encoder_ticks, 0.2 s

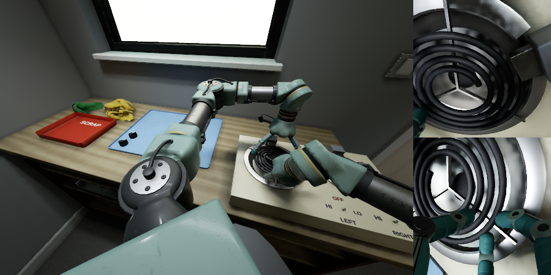R joints 91 -9 -91 99 -143 87 39, 426 238 1102, 34 39 -85, -57 -64 -52, 26, tips 0 -18 147, 16 16 147, -16 16 147. L joints 94 54 -90 93 -119 115 50, 502 326 1107, -7 -9 -99, 65 75 -11, 142, tips 0 107 130, 84 -48 137, -84 -48 137. Torso joints 483. Base. Head 64 40. Camera 64 79 1528, 33 69 -65, 90 -44 0
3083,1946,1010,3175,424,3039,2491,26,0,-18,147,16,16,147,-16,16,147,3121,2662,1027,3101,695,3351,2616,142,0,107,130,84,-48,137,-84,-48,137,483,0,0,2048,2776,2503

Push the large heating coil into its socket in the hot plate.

3078,1938,1009,3151,418,3025,2483,12,0,-18,146,14,6,146,-14,8,146,3118,2663,1030,3123,697,3353,2636,142,0,91,140,84,-48,137,-83,-48,137,483,0,0,2048,2775,2503
